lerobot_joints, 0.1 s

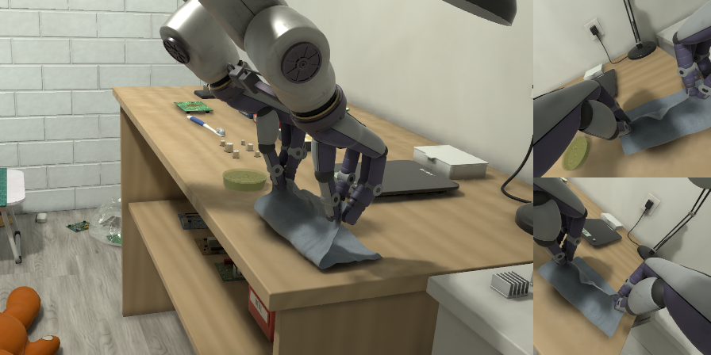R joints -1 43 90 -7 12 -16, 644 -223 73, 1 9 -100, 95 31 4, 0, tips 16 46 138, 23 57 139, 5 57 138, -12 52 134. L joints -28 60 70 113 -38 -92, 624 -79 68, 9 -13 -99, -97 -23 -6, 0, tips 16 -43 138, 23 -55 138, 5 -55 138, -12 -52 134. Camera 291 -954 368, 31 90 -31, 95 -31 6
{"right_j1.pos": -0.6, "right_j2.pos": 42.8, "right_j3.pos": 90.3, "right_j4.pos": -7.3, "right_j5.pos": 11.6, "right_j6.pos": -15.9, "right_grip.pos": 0, "right_thumb_x.pos": 15.5, "right_thumb_y.pos": 45.9, "right_thumb_z.pos": 137.7, "right_index_x.pos": 22.9, "right_index_y.pos": 57.3, "right_index_z.pos": 138.7, "right_middle_x.pos": 5.5, "right_middle_y.pos": 57.0, "right_middle_z.pos": 138.4, "right_ring_x.pos": -11.9, "right_ring_y.pos": 52.3, "right_ring_z.pos": 134.2, "left_j1.pos": -28.0, "left_j2.pos": 60.0, "left_j3.pos": 70.4, "left_j4.pos": 113.2, "left_j5.pos": -38.0, "left_j6.pos": -92.3, "left_grip.pos": 0, "left_thumb_x.pos": 15.9, "left_thumb_y.pos": -43.1, "left_thumb_z.pos": 137.9, "left_index_x.pos": 22.7, "left_index_y.pos": -55.0, "left_index_z.pos": 138.1, "left_middle_x.pos": 5.5, "left_middle_y.pos": -54.6, "left_middle_z.pos": 138.2, "left_ring_x.pos": -11.9, "left_ring_y.pos": -52.4, "left_ring_z.pos": 134.1}

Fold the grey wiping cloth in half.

{"right_j1.pos": -0.5, "right_j2.pos": 49.1, "right_j3.pos": 77.8, "right_j4.pos": -6.4, "right_j5.pos": 23.3, "right_j6.pos": -15.7, "right_grip.pos": 0, "right_thumb_x.pos": 18.5, "right_thumb_y.pos": 70.0, "right_thumb_z.pos": 128.0, "right_index_x.pos": 21.8, "right_index_y.pos": 40.6, "right_index_z.pos": 131.6, "right_middle_x.pos": 5.5, "right_middle_y.pos": 49.6, "right_middle_z.pos": 134.5, "right_ring_x.pos": -11.4, "right_ring_y.pos": 52.3, "right_ring_z.pos": 134.2, "left_j1.pos": -24.4, "left_j2.pos": 63.8, "left_j3.pos": 61.8, "left_j4.pos": 126.5, "left_j5.pos": -39.0, "left_j6.pos": -107.6, "left_grip.pos": 0, "left_thumb_x.pos": 19.1, "left_thumb_y.pos": -68.0, "left_thumb_z.pos": 128.3, "left_index_x.pos": 21.8, "left_index_y.pos": -40.2, "left_index_z.pos": 132.4, "left_middle_x.pos": 5.5, "left_middle_y.pos": -47.4, "left_middle_z.pos": 134.5, "left_ring_x.pos": -11.5, "left_ring_y.pos": -53.2, "left_ring_z.pos": 134.1}
